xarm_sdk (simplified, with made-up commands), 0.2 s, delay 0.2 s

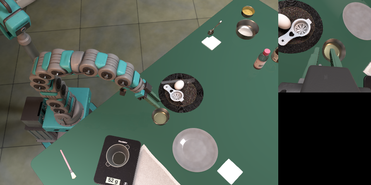R 584 -99 834, 59 -16 -79, -6 -99 16, 26. Camera 570 -624 1945, -6 46 -89, 100 5 -4
arm.set_servo_cartesian([584.1, -98.5, 834.2, 168.9, -36.4, 2.9])
arm.set_gripper_position(274)

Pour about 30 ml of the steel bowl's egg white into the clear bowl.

arm.set_servo_cartesian([587.4, -99.4, 821.9, 168.8, -36.4, 3.0])
